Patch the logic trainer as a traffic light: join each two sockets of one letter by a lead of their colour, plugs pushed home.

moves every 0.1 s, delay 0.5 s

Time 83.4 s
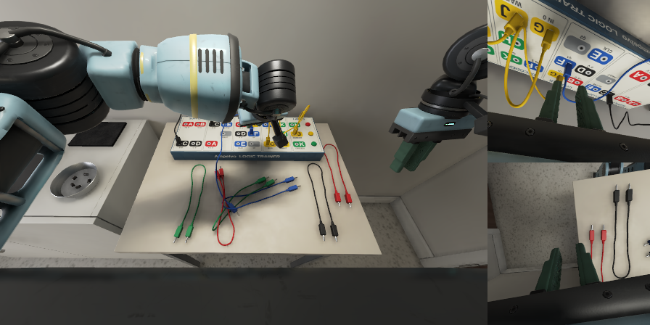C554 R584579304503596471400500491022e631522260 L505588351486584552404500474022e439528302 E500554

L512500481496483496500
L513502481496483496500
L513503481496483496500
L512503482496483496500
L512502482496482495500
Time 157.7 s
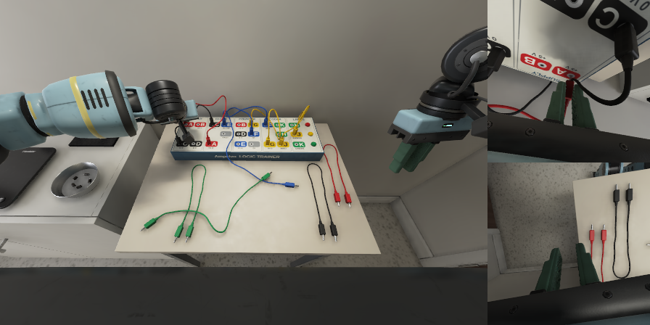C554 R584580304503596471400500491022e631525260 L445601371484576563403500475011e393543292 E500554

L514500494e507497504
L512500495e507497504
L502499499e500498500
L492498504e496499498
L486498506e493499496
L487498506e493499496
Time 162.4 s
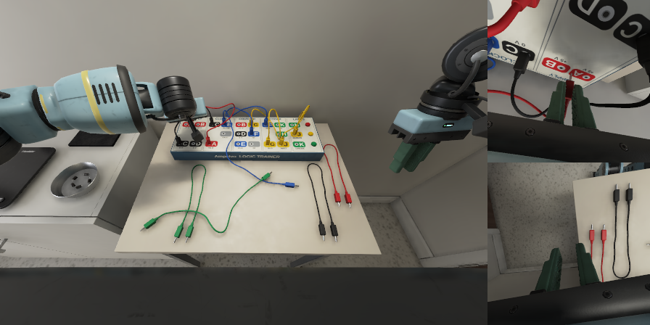C554 R584580304503596471400500491022e631525260 L451599370484577562403500475011e397542294 E500554

hold
L500503500
L499505500
L499506500
L500506500
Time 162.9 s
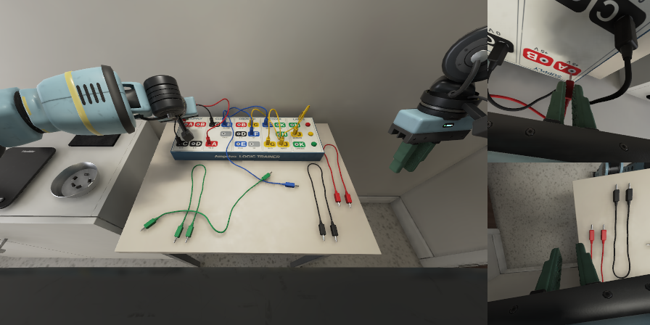C554 R584580304503596471400500491022e631525260 L445599371484577562403500475011e393542292 E500554

hold
hold
hold
L499507500
L499512501
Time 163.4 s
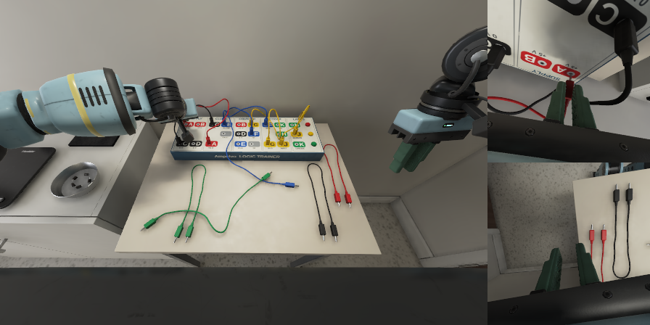C554 R584580304503596471400500491022e631525260 L445600371484577562403500475011e393542292 E500554

L499515501499500499500
L499516501e502503501
L499515501498500500500
L499511501
L500505501
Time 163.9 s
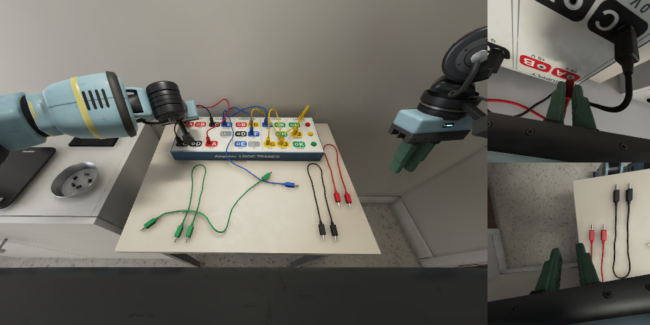C554 R584580304503596471400500491022e631525260 L445602371484576563403500475011e393543292 E500554

L500500500499500500500
L500498500
hold
hold
L500498500501500500511
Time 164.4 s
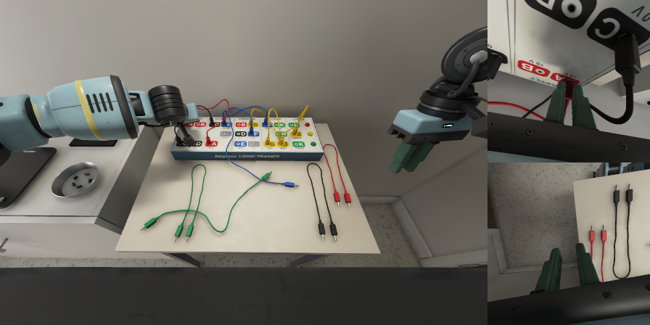C554 R584580304503596471400500491022e631525260 L445603371484576563403500475011e393543293 E500554

hold
L500500499500500500500
hold
R491502499499502500500 L501493496497500499500
R475503498497505500500 L502479489491501498500
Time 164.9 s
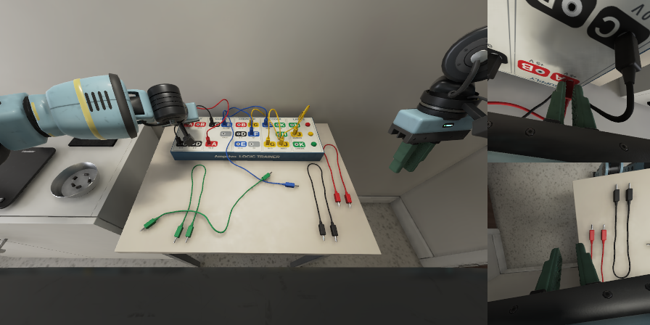C554 R584580304503596471400500491022e631525260 L445603370484577562403500475012e393543292 E500554

R459504497495507500500 L502467481487503497500
R450506496495508500500e478492528 L500463473484505496500
R446507495495510500500 L495466466483507496500
R445507495494510501500 L488472460482507497500
R445507495494510501500e471499529 L483482457482507498500
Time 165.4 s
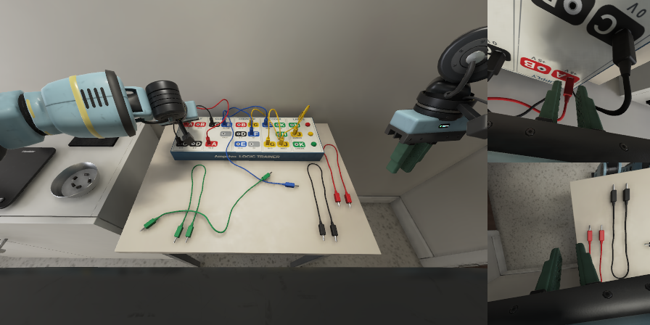C554 R581580303502595470400500493022e631525261 L445600369485579560403500475022e393542292 E500554

R445507495494510501500e470499527 L479490456482507498500
R444507496494511502500e468501526 L476496455482507498500
R444507496494511502500e468503524 L475498455481507499500
R445506495495510502500e468505522 L476499455481507499500
R445506495495510502500e468507520 L476499455481507500500
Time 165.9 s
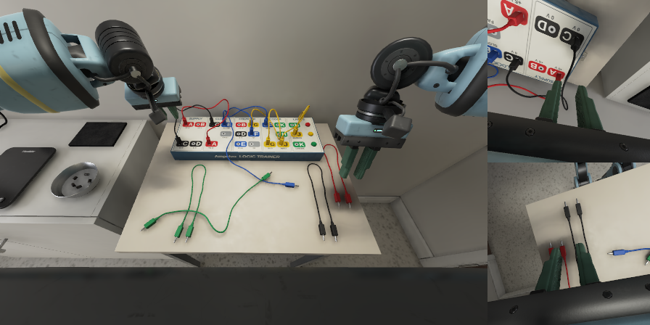C554 R554584301496591460400500510022e619522276 L442583352495594535401500485022e385532287 E500554

R445507495494510503500e468509518 L475500455482507500500
R445507495494510503500e465510517 L474500455482507501500
R445507496495510503500e465509515 L476499458483506502500
R445507496495511503500e465511513 L480499464485505502500
R445507495495511504500e466513511 L486500475489503501500
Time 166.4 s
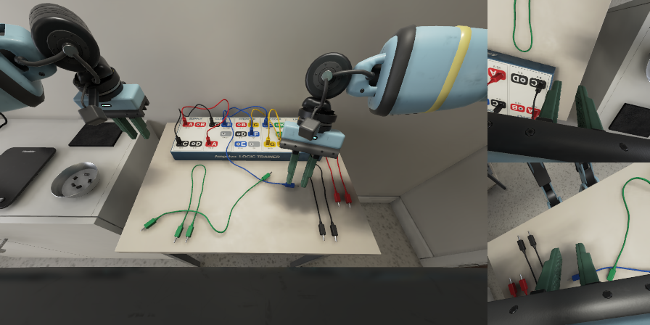C554 R524587298486586451404501529022e601523290 L430581328500600503400500499022e374531276 E500554

R445508495495510504500e465513509
R445506495496510504500 L498500498
R445506496496511504500 L500500500
R445508495495511504500
R445508495496510505500e464513501 L500500500500501500500
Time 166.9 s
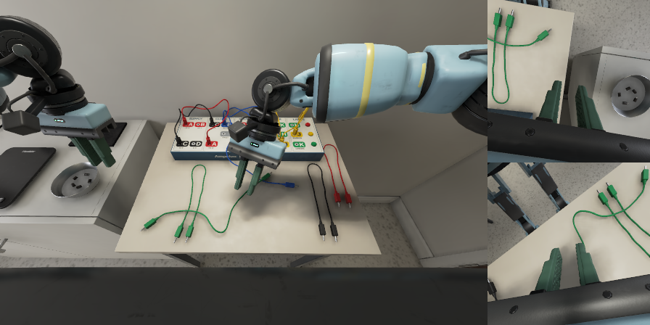C554 R494590295472579446412501547022e582528299 L418580306497596474400500510022e366532267 E500554

R446510495496510505500
R448515494496510505500
R457521493497509504500
R471526493498508504500
R486523495499505503500
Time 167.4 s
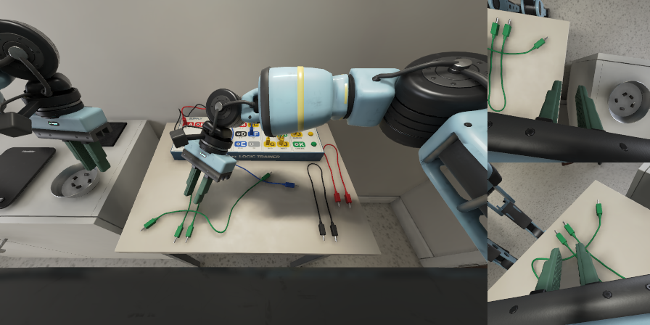C554 R464594292457572445422501563022e562536303 L417580305497596471401500510022e365532266 E500554

R496512498
R500503500500501500500
hold
hold
R493510495500497500500
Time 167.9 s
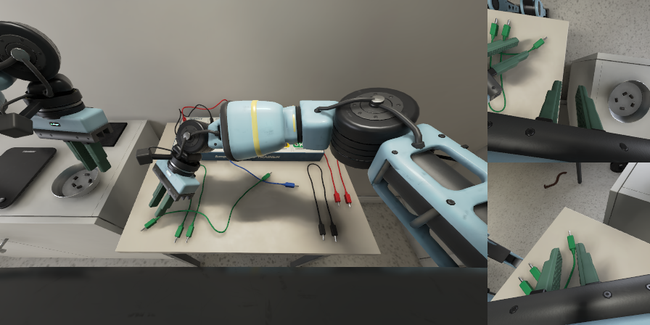C554 R442605289443565449433500574022e546547301 L417580305497596471401500511022e365532266 E500554

R486519489500495500500
R486520487
R490515491501499500500
R495508495
hold
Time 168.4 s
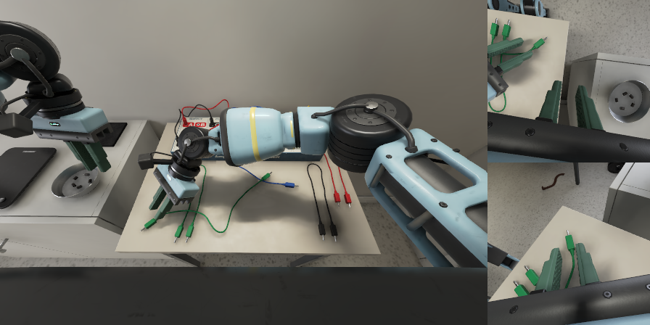C554 R441607289443564449434500575022e545550301 L417580305497596471401500511022e365532266 E500554

R499503499500500500478
hold
hold
R498503500
hold
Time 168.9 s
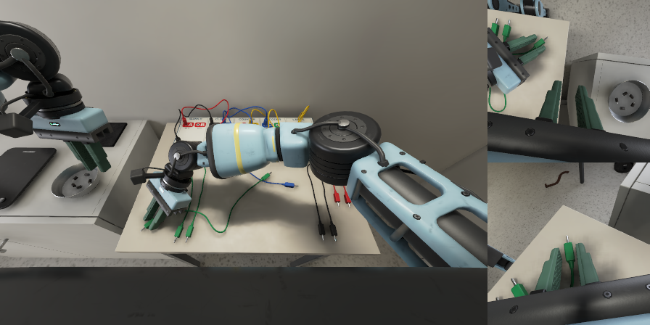C554 R435614284445564447431500572022e538555298 L417580305497596471401500511022e365532266 E500554

hold
R500490500502500499500
R502476501502500498500e502474505
R506459503503499497500
R510451503504498496500
R512446503504497496500
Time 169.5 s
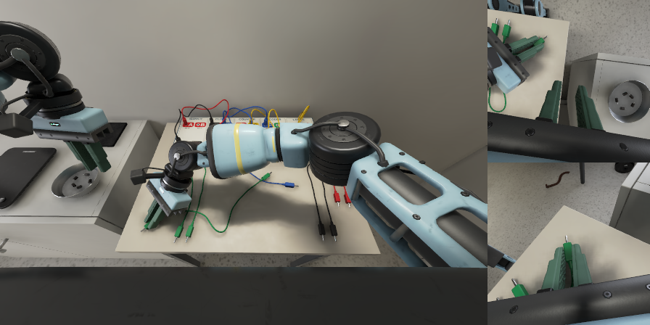C554 R435614284445564447431500572011e538556298 L417580305497596471401500511022e365532266 E500554

R513447503503497496500
R514447503503498496500
R515447503504498496500e509459495
R515448503504498496500e508461493
R515448503504498496500e508463491
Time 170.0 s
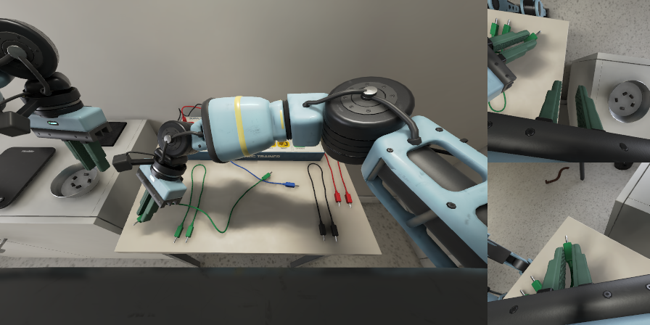C554 R438598284448569449430499571011e540540300 L417580305497596471401500511022e365532266 E500554

R515448503504497496500
R514447504504497496500
R515448503504498496500
R515448503504498496500e504471486
R515448503504498497500e501471485
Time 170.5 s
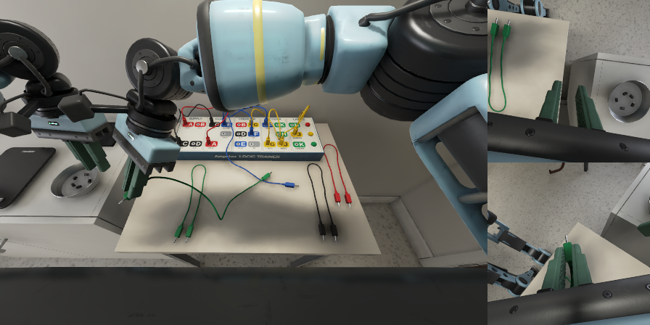C554 R446570286456577453427500568011e546519298 L417580305497596471401500511022e365532266 E500554

R516449504504498497500
R523457511505498495500
R531468519506499494500
R535493528508501493500
R536517534511504491500
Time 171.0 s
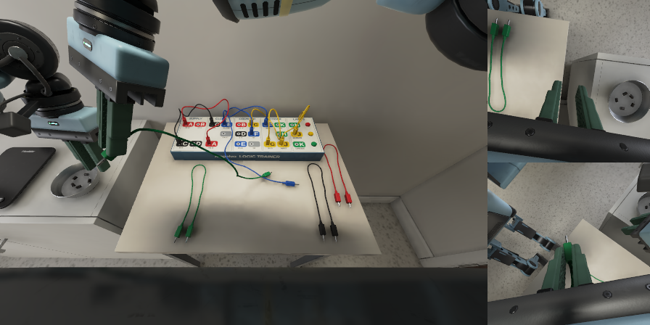C554 R454541287464583458424500564011e549502292 L417580305497596471401500511022e365532266 E500554

R535531535512505489500
R533534534512505488500e517505504
R533536534513506488500e515506505
R533536534513506488500e513504503
R533535534512506488500e509502501
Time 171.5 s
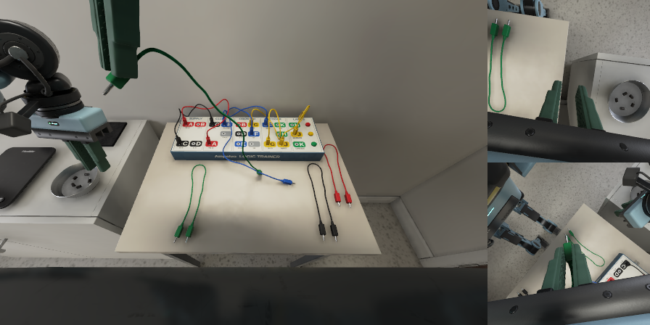C554 R468523296473590467422500563011e553492287 L417580305497596471401500511022e365532266 E500554

R532534533512505488500
R532534533512505487500
R532534533511506487500
R532534533511506487500
R532534533511505487500
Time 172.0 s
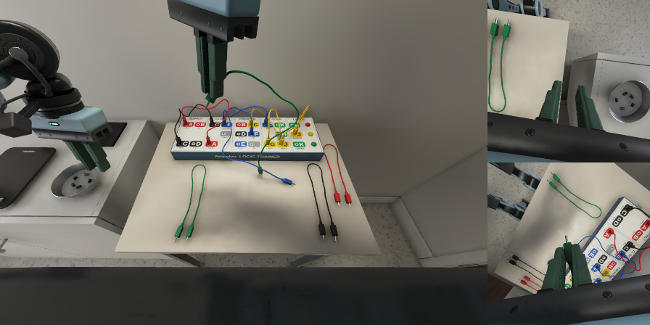C554 R487542314491599491430500571011e562494288 L417580305497596471401500511022e365532266 E500554

R531534532510505486500
R531534532510506486500
R530533532510506487500e493521511
R530535531509505487500e492525512
R527539528509505486500
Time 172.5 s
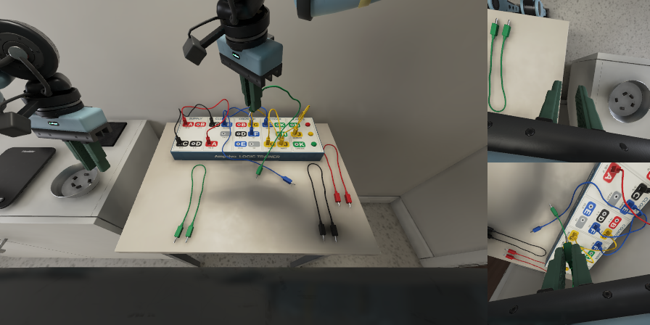C554 R504560333515598512438500578011e564497290 L417580305497596471401500511022e365532266 E500554

R522540523509504487500e485531512
R513536514506503490500e490533511 L500500500
R505529505504502493500
R501516501
R499506499
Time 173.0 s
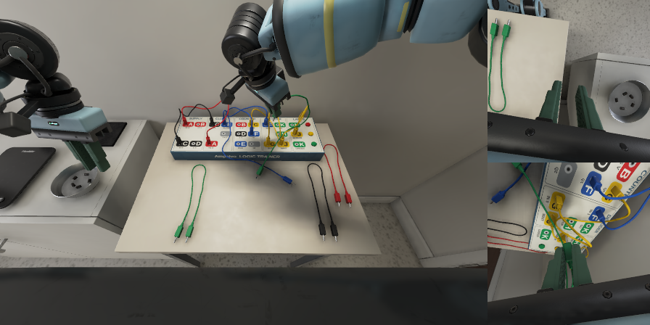C554 R521579350540588525446500584011e560507295 L417580305497596471401500511022e365532266 E500554

hold
hold
hold
R500505499501500499500
R500509498e500510503
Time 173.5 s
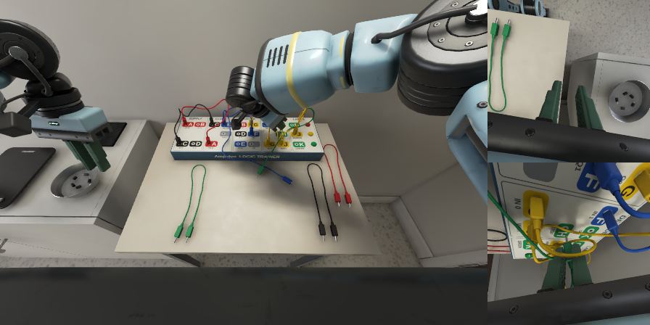C554 R527596357556577531451500587011e554520300 L417580305497596471401500511022e365532266 E500554

R499511499500500499500e503514503
R500509500e502512503
hold
hold
hold
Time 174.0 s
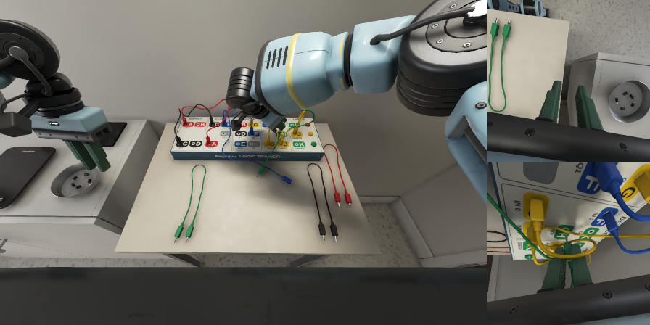C554 R527597357556577532451500587011e553521300 L417580305497596471401500511022e365532266 E500554

hold
R500497499
R499494498
R495494496
R491498494
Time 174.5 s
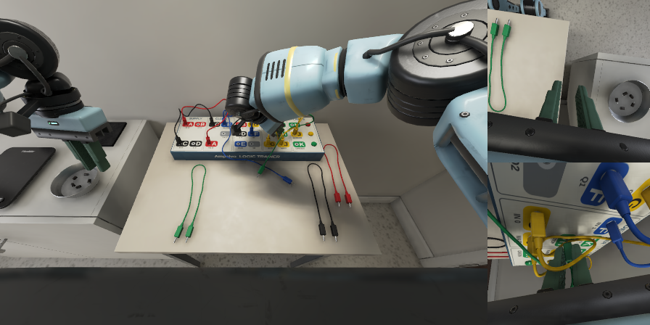C554 R527600357556576533451500587011e554525301 L417580305497596471401500511022e365532266 E500554

R488500493
R489500493
R498499499
R507498504
R512498507
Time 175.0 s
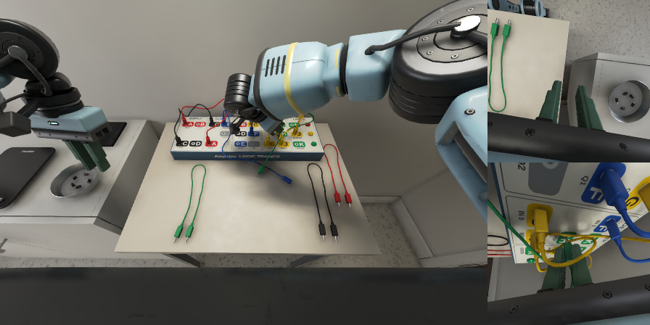C554 R526598356556576532451500587011e554524301 L417580305497596471401500511022e365532266 E500554

R512498507
hold
R502499502
R500500500
hold
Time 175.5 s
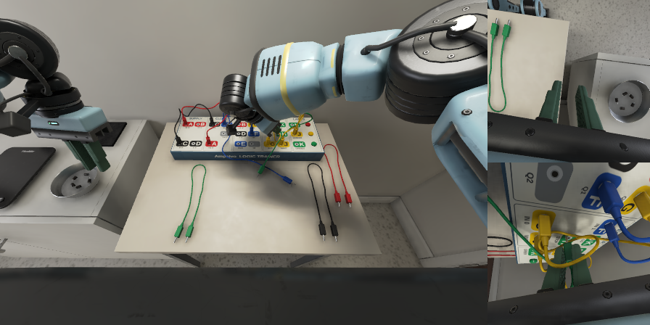C554 R525598355556576532451500587011e553524300 L417580305497596471401500511022e365532266 E500554

R500498500
R502488502
R505478503
R506474503
R506475503
R503485502
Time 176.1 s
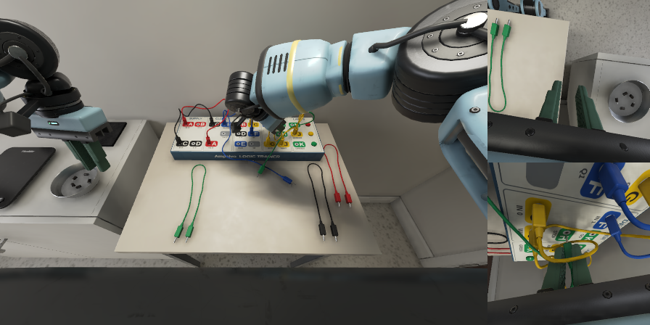C554 R527597356556576532451500587011e555523301 L417580305497596471401500511022e365532266 E500554

hold
R500500500
hold
R499500498
R490501491
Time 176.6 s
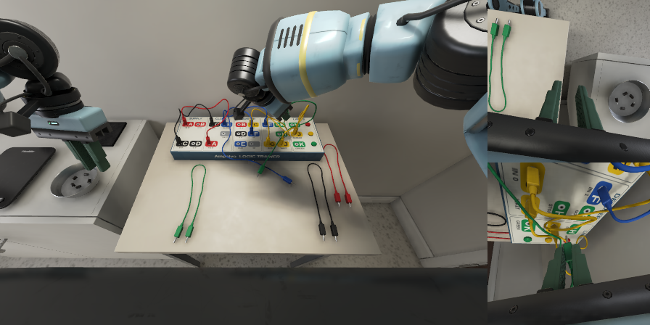C554 R529586358556576532450500587011e558518299 L417580305497596471401500511022e365532266 E500554

R482504485
R486513488
R495523495
R501528501
R502525503
R505515506
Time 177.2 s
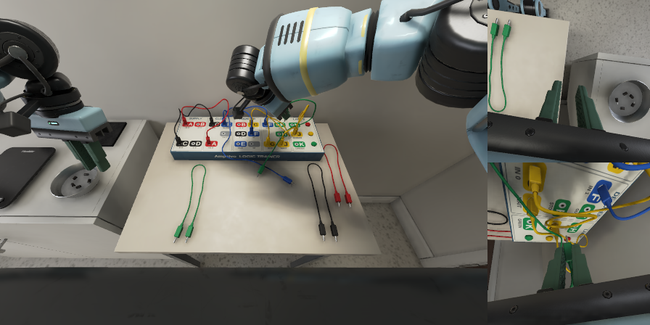C554 R528586356556576532451500587011e557517299 L417580305497596471401500511022e365532266 E500554

R508504510
R507499508
hold
hold
hold
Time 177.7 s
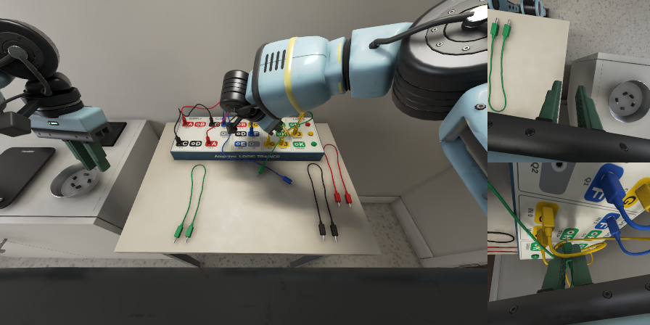C554 R525597354556576532451500587011e554523300 L417580305497596471401500511022e365532266 E500554

hold
R500502500
R500504500
R500506501
R500506501
hold
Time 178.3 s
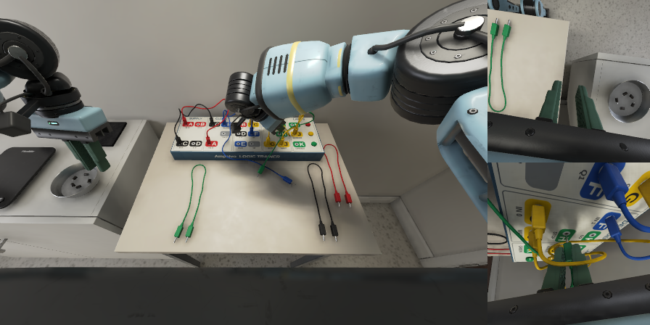C554 R527598357556576532451500587011e555524301 L417580305497596471401500511022e365532266 E500554

hold
R500502499500500500500
hold
hold
R501506500
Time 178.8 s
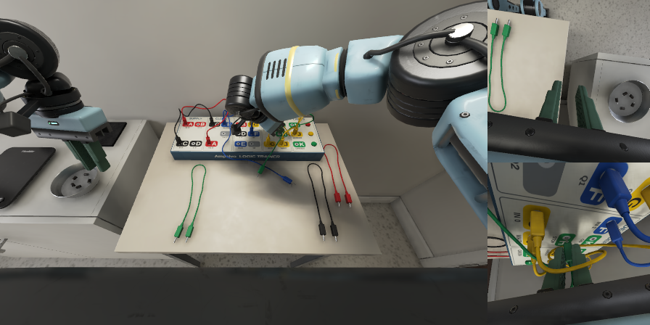C554 R527600357556576532451500587011e555525301 L417580305497596471401500511022e365532266 E500554

R501511500499500501500
R501514500
R501515500
R501512500
R501510500
R501505500
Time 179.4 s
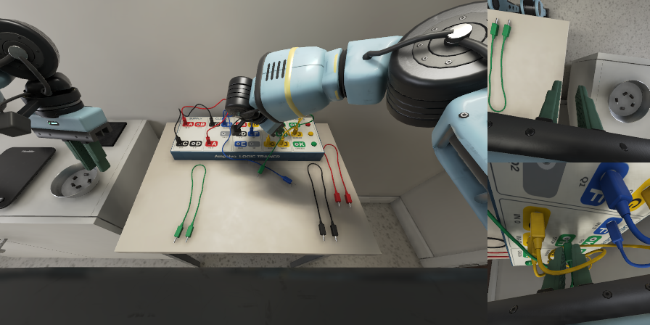C554 R527600357557576532451500587011e554526301 L417580305497596471401500511022e365532266 E500554

R500499500499500501500
R500498500
R500497500
hold
hold
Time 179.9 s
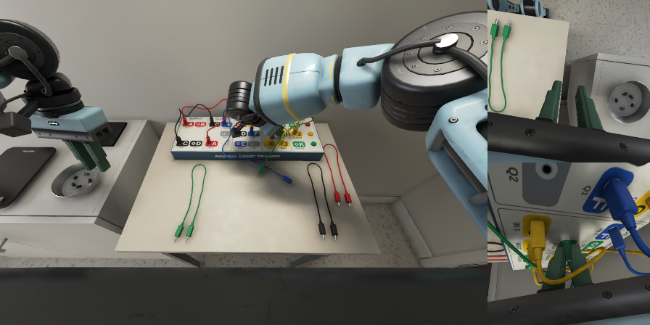C554 R527602357557576533451499587011e554528302 L417580305497596471401500511022e365532266 E500554

R500497500500500499511
hold
R499500499
hold
R498496499499500503500
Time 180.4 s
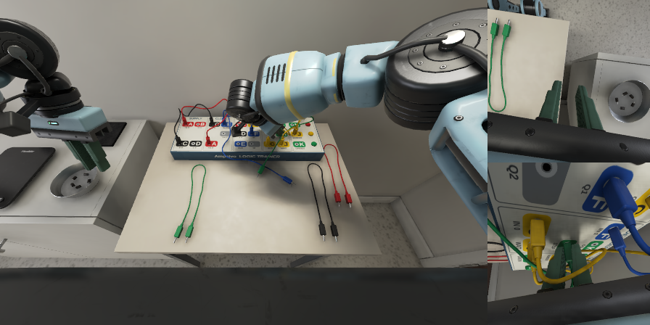C554 R527602357556577532451500587011e555527301 L417580305497596471401500511022e365532266 E500554

R495487497496500507500
R493480494493498511500
R491478493492495513500
R490478491491494514500e522482495
R489480487491493514500e521486496
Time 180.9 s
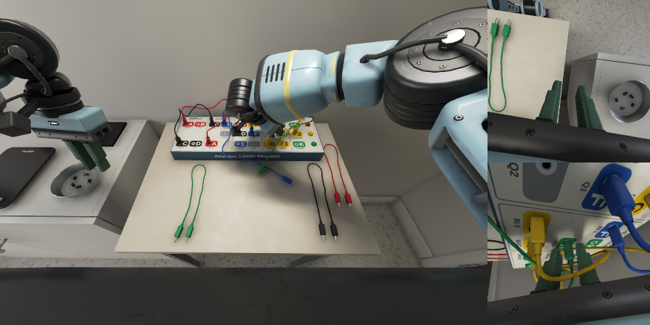C554 R527601357557576532451500587022e554527301 L417580305497596471401500511022e365532266 E500554

R488482483491493514500
R489487479490493513500
R491493477489492513500
R491500475489492513500
R492505474489493512500
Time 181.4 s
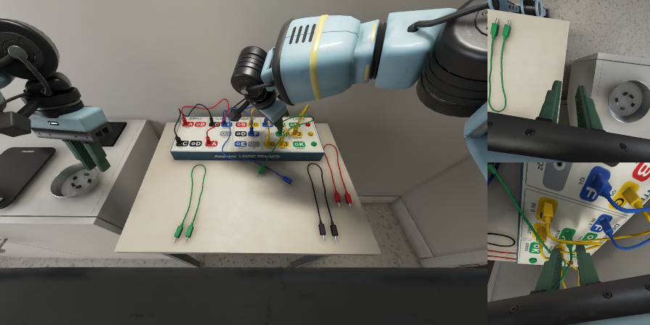C554 R523591354538589525446500584022e563519300 L417580305497596471401500511022e365532266 E500554

R493508474488493512500
R494512476488492512500
R494516479488492511500
R494521482487493511500
R495525487487493510500
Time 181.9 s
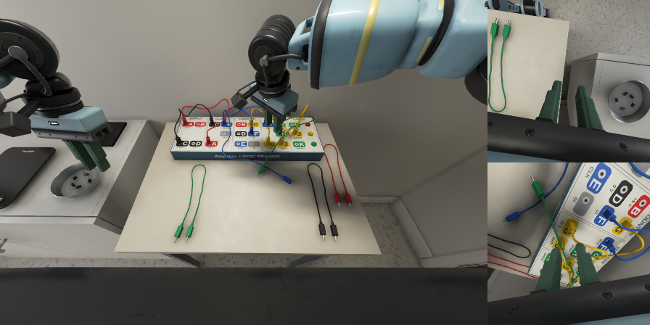C554 R517585342512599511434500575022e576518298 L417580305497596471401500511022e365532266 E500554

R496526491488493509500
R497524494490494508500
R498517496493497506500e500514501
R499508498497499502500
hold
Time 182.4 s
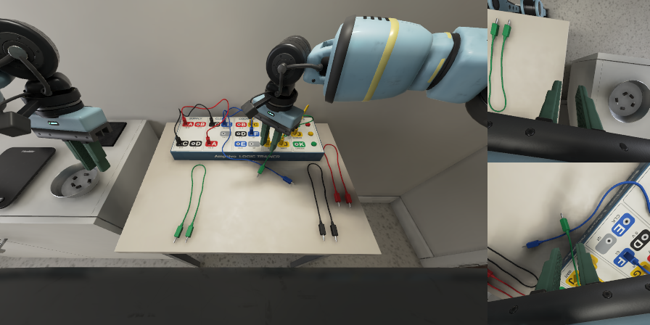C554 R514592330490599489424500565022e585528298 L417580305497596471401500511022e365532266 E500554

hold
hold
R498511498499498501500
R496521496499496501500
R495522495499497500500
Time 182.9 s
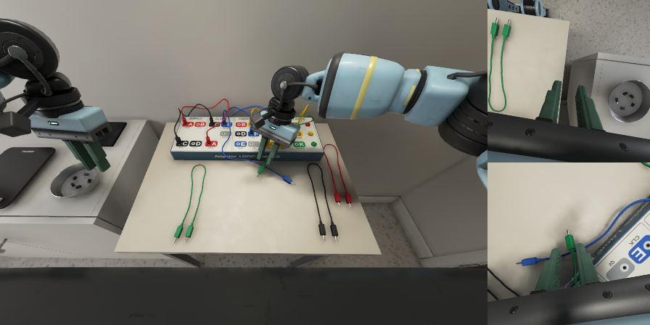C554 R512602327480594472419500558022e585537299 L417580305497596471401500511022e365532266 E500554

R496516496
R498509497
hold
R500500500
R500500500500500500478
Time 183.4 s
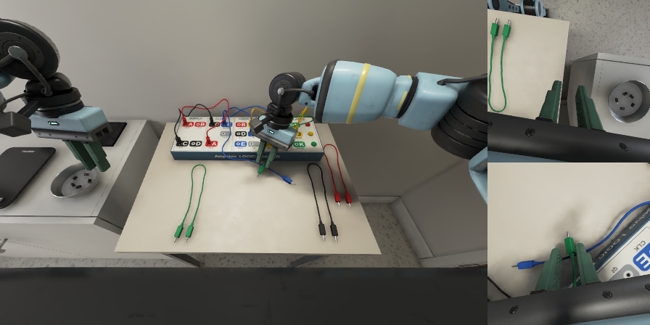C554 R511607326480594471417500556022e584540299 L417580305497596471401500511022e365532266 E500554

hold
hold
hold
hold
hold
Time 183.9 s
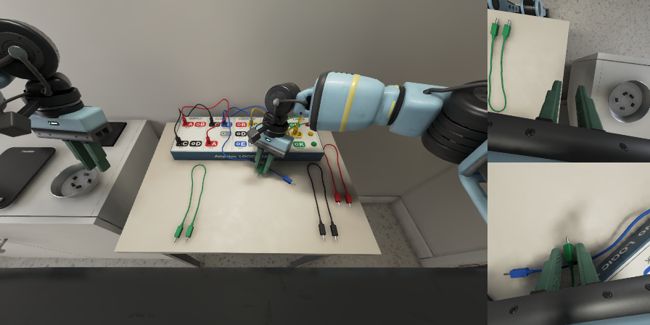C554 R510611325481594470417500555022e583543299 L417580305497596471401500511022e365532266 E500554

R501490501503498498500
R501479503507496496500
R501472503509492495500
R502470503510488494500
R503469505511486494500
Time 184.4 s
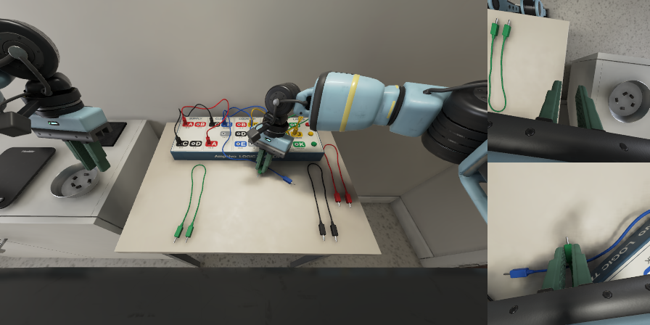C554 R510611325481594470417500555011e583543299 L417580305497596471401500511022e365532266 E500554

R505470507511486495500e499473497
R508472510511486496500
R510474514511487496500
R512478517512487497500
R514482520512486497500
